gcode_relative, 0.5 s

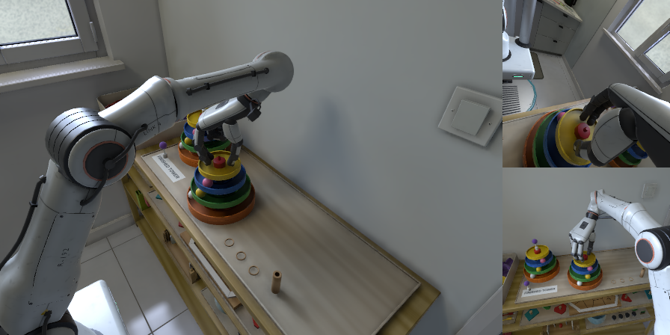R 568 176 171, 2 1 -100, -63 77 -1, 43, tips 21 35 176, 33 99 178, 9 99 178, -14 57 94, -30 55 84. Base. Camera 215 -412 663, 49 62 -61, 79 -61 2

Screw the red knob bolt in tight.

G91 G1 X-0.4 Y-0.4 Z-0.5 A0.0 B0.0 C0.0 S32.9
M100 (thumb) -0.1 5.1 0.0
M100 (index) 0.0 -6.4 0.0
M100 (middle) 0.0 -5.3 0.0
